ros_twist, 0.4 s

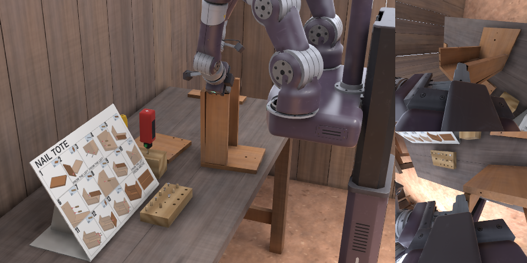R 380 -91 1052, -12 49 -86, 22 -83 -51, 0. L 332 -99 1052, 0 -78 -63, 1 63 -78, 0. Base. Camera -186 1461 1663, 33 -84 -42, -93 -37 0

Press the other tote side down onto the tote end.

right_twist: {linear: {x: 0.012, y: 0.001, z: 0.002}, angular: {x: 0.00, y: 0.00, z: 0.00}}
right_gripper: {position: 0.000}
left_twist: {linear: {x: 0.012, y: 0.001, z: 0.000}, angular: {x: 0.00, y: 0.00, z: 0.00}}
left_gripper: {position: 0.000}
cmd_vel: {linear: {x: 0.001, y: 0.000}, angular: {z: 0.001}}
